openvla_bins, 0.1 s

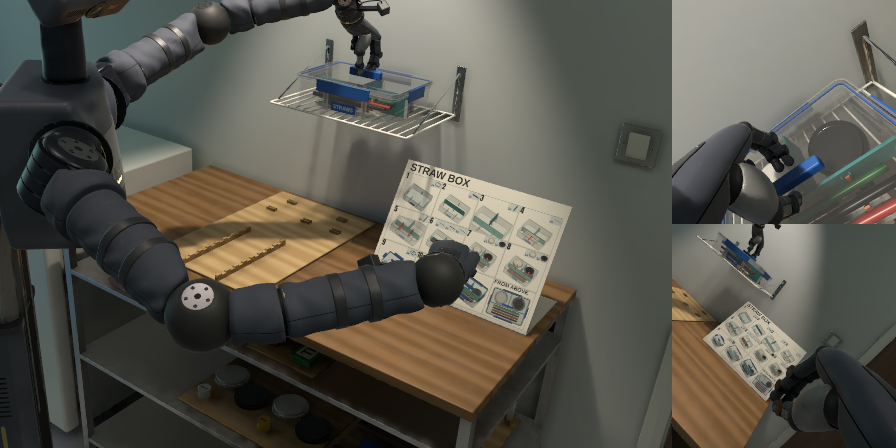R 169 102 1212, 10 58 81, 29 -79 54, 0, tips 15 44 124, 24 53 125, 6 53 125, -10 42 60, -22 41 55. L 74 -385 1857, -6 90 43, -56 33 -76, 29, tips 16 -25 124, 24 -69 125, 7 -69 125, -10 -41 63, -22 -39 56. Base. Camera 1705, 6 -90 -43

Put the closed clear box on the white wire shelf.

128 128 128 128 128 128 0 128 128 128 128 128 128 128 128 128 128 128 128 128 128 128 128 127 128 128 128 128 80 128 128 128 128 128 128 128 128 128 128 129 129 128 128 128 128 128 128
